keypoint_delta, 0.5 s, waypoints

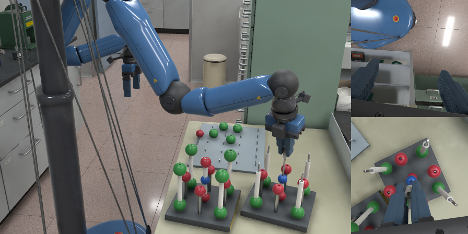R 314 563 1039, 18 96 22, 77 0 -63, 12. L -186 613 1666, 0 100 0, 27 0 96, 94. Base. Camera 761, 0 41 91, 100 0 0

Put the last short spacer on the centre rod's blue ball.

R500534500504500497497500503 L500500500
